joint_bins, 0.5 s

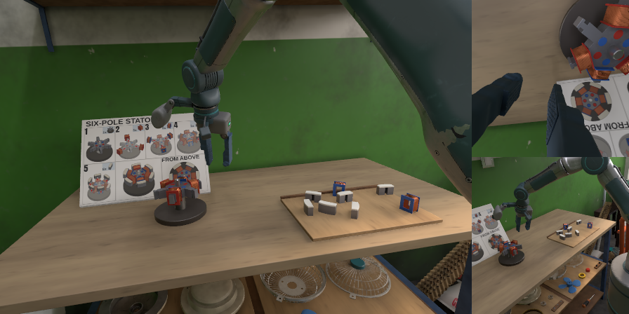R joints -23 31 86 -13 45 55, 666 228 148, 35 -2 -94, 39 91 12, 39. Torso joints 47. Base. Camera -37 245 344, 96 -12 -27, -14 -99 -5

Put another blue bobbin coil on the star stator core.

163 98 180 145 102 130 111 128 128 128 128
